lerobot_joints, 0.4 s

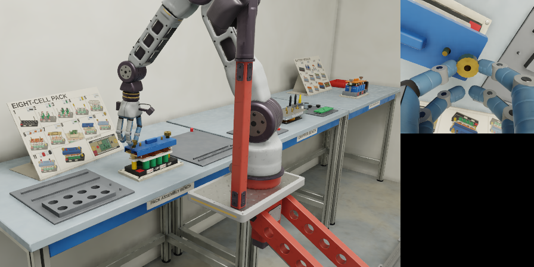R joints -18 20 120 1 34 -98, 716 152 997, 9 4 -100, -43 90 0, 21, tips 19 -18 146, 18 19 147, -18 9 143, -18 -11 144. Torso joints 450. Base. Camera -374 989 1430, 64 -72 -29, -74 -67 1
{"j1.pos": -18.2, "j2.pos": 20.4, "j3.pos": 120.5, "j4.pos": 1.0, "j5.pos": 33.6, "j6.pos": -98.2, "grip.pos": 17, "thumb_x.pos": 18.8, "thumb_y.pos": -17.9, "thumb_z.pos": 146.1, "index_x.pos": 18.4, "index_y.pos": 19.4, "index_z.pos": 146.6, "middle_x.pos": -18.4, "middle_y.pos": 9.0, "middle_z.pos": 143.4, "ring_x.pos": -18.4, "ring_y.pos": -10.9, "ring_z.pos": 143.7, "t1.pos": 450.3, "forward.pos": 0.0, "left.pos": 0.0, "turn_left.pos": 0.0}

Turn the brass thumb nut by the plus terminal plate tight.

{"j1.pos": -19.0, "j2.pos": 20.5, "j3.pos": 120.2, "j4.pos": -7.2, "j5.pos": 35.6, "j6.pos": -41.1, "grip.pos": 4, "thumb_x.pos": 18.8, "thumb_y.pos": -5.8, "thumb_z.pos": 141.0, "index_x.pos": 18.4, "index_y.pos": 0.1, "index_z.pos": 139.4, "middle_x.pos": -18.4, "middle_y.pos": 0.0, "middle_z.pos": 140.4, "ring_x.pos": -18.4, "ring_y.pos": -2.0, "ring_z.pos": 140.7, "t1.pos": 450.3, "forward.pos": 0.0, "left.pos": 0.0, "turn_left.pos": 0.0}
